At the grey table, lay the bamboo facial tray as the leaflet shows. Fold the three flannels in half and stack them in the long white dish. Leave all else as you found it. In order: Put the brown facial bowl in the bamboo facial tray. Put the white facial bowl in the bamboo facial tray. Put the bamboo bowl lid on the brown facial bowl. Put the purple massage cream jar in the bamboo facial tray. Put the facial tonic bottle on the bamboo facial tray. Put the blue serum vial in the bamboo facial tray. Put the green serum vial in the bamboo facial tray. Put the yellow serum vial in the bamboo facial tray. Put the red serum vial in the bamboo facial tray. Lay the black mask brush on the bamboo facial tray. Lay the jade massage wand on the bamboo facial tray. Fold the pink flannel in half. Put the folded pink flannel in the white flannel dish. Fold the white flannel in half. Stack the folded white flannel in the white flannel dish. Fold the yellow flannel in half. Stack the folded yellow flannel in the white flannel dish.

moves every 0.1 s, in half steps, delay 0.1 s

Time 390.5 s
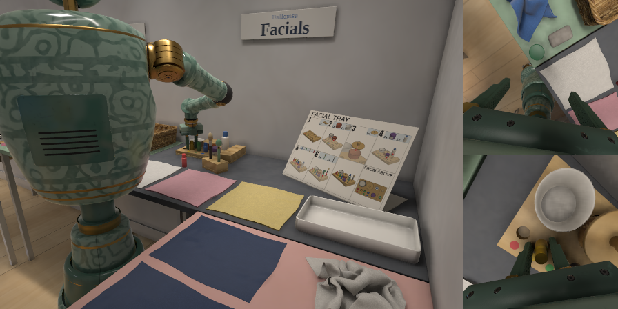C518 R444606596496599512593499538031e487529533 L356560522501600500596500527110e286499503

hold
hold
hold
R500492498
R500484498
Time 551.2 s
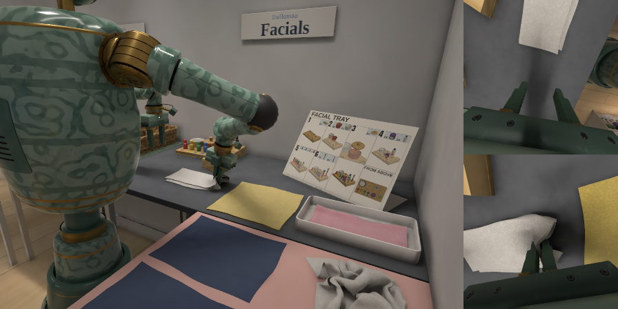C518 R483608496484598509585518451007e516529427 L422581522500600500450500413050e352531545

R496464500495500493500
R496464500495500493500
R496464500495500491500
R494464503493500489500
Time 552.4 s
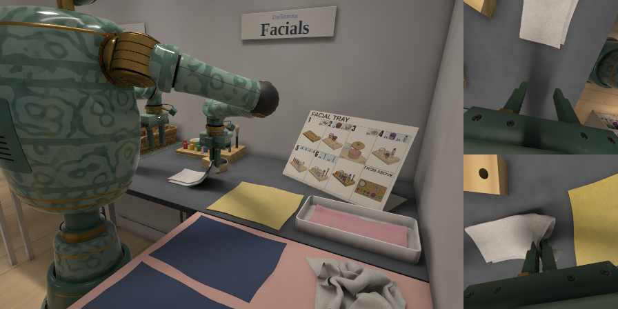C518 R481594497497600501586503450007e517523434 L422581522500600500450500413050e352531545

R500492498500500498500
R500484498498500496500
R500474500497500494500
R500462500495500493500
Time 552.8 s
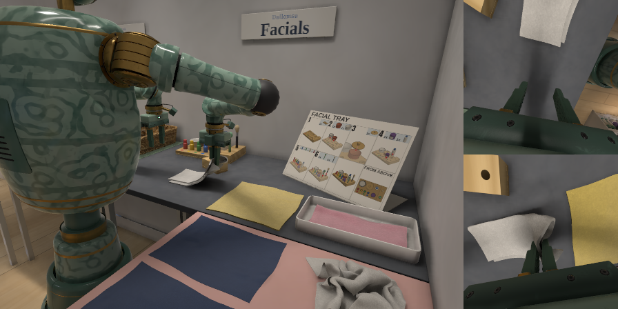C518 R481591497499600500586501450007e517522434 L422581522500600500450500413050e352531545

R500448498493500491500
R502438496493500489500
R505432495492500485500
R507430493490500485500
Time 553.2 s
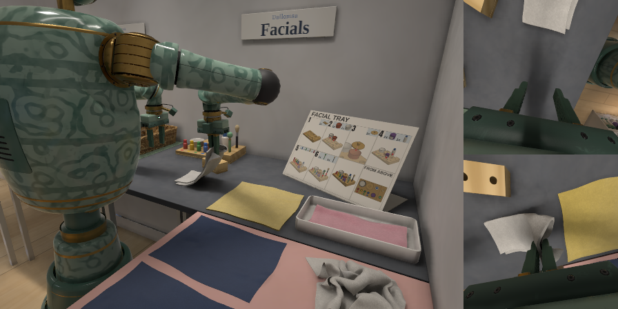C518 R482577496509600496586490450007e518512439 L422581522500600500450500413050e352531545

R509432489488500483500
R514434486488500481500
R522436481488500481500
R527440475488500481500
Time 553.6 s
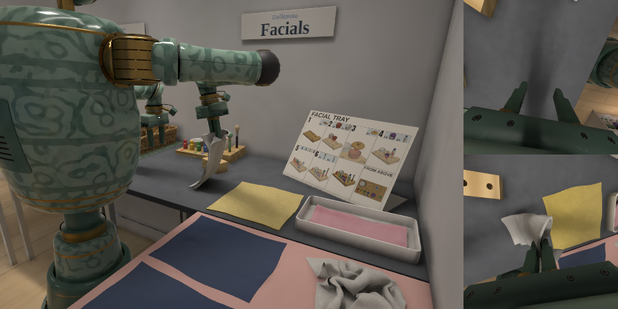C518 R485563493521597488584475452007e518500442 L421581523500600500450500413050e352531545

R536444467485502480500
R544452465485502478500
R548462462487500479500
R551470458488500481500
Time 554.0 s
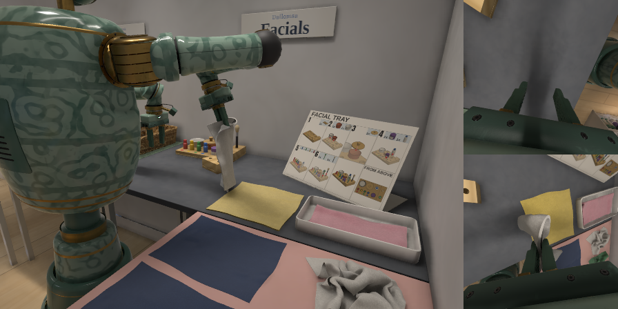C518 R495552486536591479579459454007e518490440 L421581523500600500450500413050e352531545

R555478455488500481500
R557482457488500483500
R555488457490500485500e510500463
R557492457490500487500
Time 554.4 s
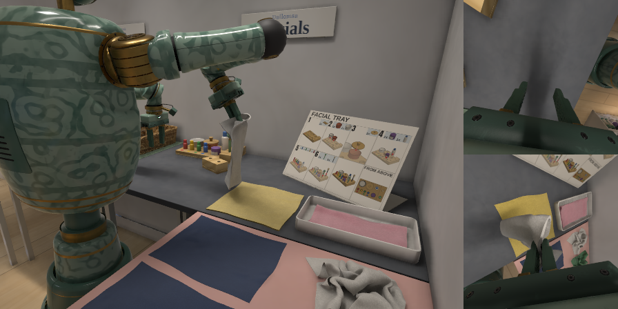C518 R506548478546585473574447458007e520486434 L421581522500600500450500413050e352531545

R557494457492500487500
R558494459492500487500
R558498459493500489500
R556500459493500491500
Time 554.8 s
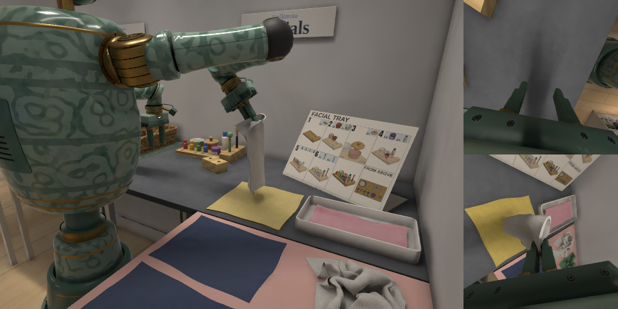C518 R518547469553579469568439461007e522487424 L421581522500600500450500413050e352531545

R558500459495500491500
R558500461495500491500
R556502461495500491500
R554502461495500491500
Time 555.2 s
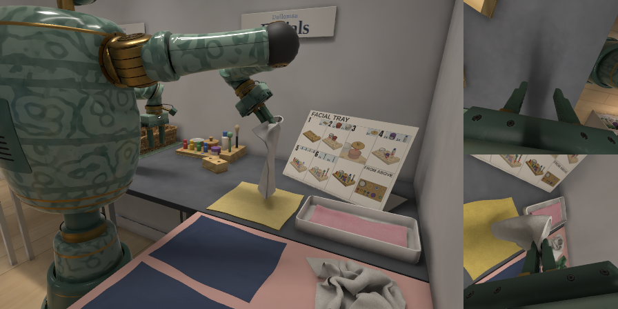C518 R533548459558574466564432463007e523492410 L422581522500600500450500413050e352531545

R546502466497500492500
R537500473497500494500
R524500483
R513500492
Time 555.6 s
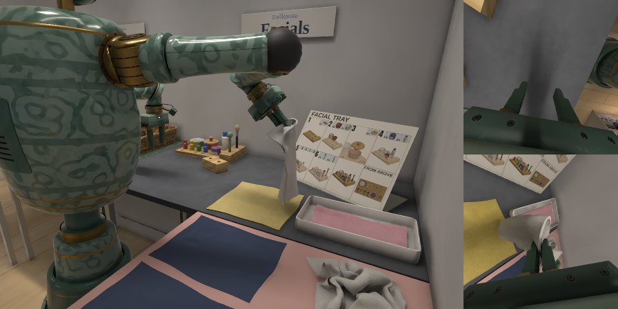C518 R542548453561571464561429465007e522495402 L422581522500600500450500413050e352531545

R504500498500500498500
R500498498
hold
hold
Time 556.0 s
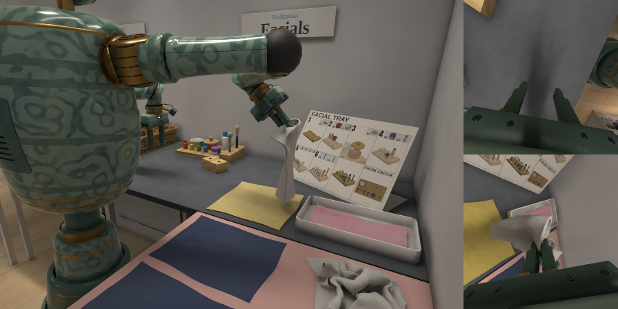C518 R542548453561570464561429465007e522495402 L422581522500600500450500413050e352531545

hold
hold
hold
hold
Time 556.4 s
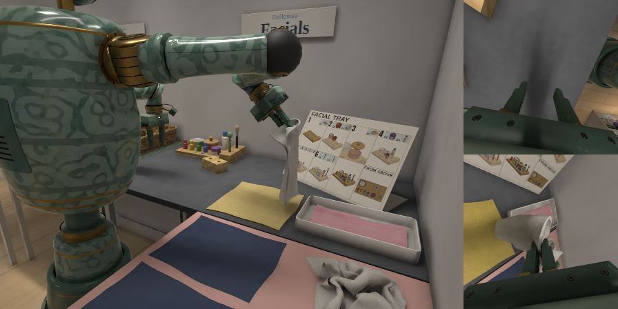C518 R542548453561570464561429465006e522495402 L422581522500600500450500413050e352531545

hold
hold
hold
hold
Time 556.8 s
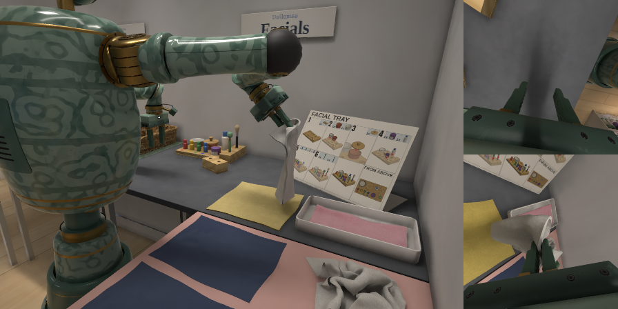C518 R542548453561570464561429465007e522495402 L422581522500600500450500413050e352531545

hold
hold
hold
hold
